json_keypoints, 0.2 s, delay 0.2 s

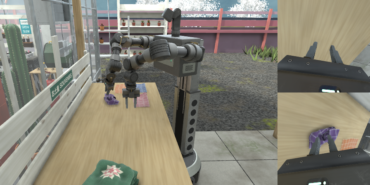R 555 -191 914, 1 -50 -87, 2 -87 50, 26. L 510 171 927, 0 -1 -100, -95 32 0, 43. Base. Camera 1020 1267 1486, -43 -83 -36, -89 46 0
{"right": {"points": [554.3, -131.1, 1018.1, 554.9, -171.0, 902.6, 555.6, -210.9, 925.5]}, "left": {"points": [509.5, 171.2, 1046.6, 479.7, 180.8, 926.5, 539.6, 160.4, 926.7]}, "base": [0.0, 0.0, 0.000]}

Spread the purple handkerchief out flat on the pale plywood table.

{"right": {"points": [553.9, -129.5, 1018.0, 554.6, -169.4, 902.5, 555.3, -209.3, 925.5]}, "left": {"points": [509.4, 172.7, 1046.2, 479.7, 182.2, 926.1, 539.6, 161.8, 926.4]}, "base": [10.5, -0.5, -0.110]}
